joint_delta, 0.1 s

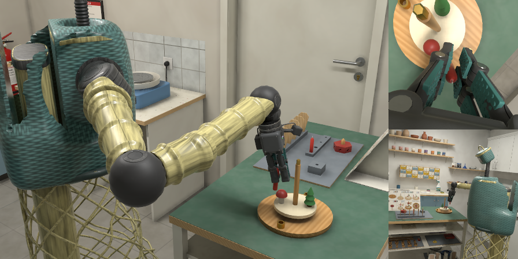R joints 121 98 61 131 76 88 -111, 508 -530 1038, 20 -12 -97, -58 -82 -2, 13. Torso joints 719. Base. Camera -108 -1533 1667, 31 87 -39, 94 -34 -2

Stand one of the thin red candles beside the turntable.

R485548474480451449365495 B500500500
